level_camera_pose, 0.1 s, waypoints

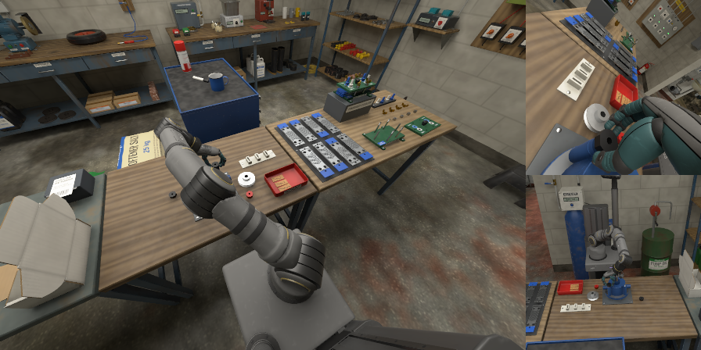R -193 528 483, 0 100 0, 99 0 17, 30, tips 13 17 104, 21 60 105, 6 60 105. Base. Camera 660, 0 78 63, 100 0 0
R452632371500600500599500517030t500500500i500500500m500500500 B500500500

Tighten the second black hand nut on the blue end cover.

R452632370500600500570500571038t500496500i500505500m500505500 B500499500
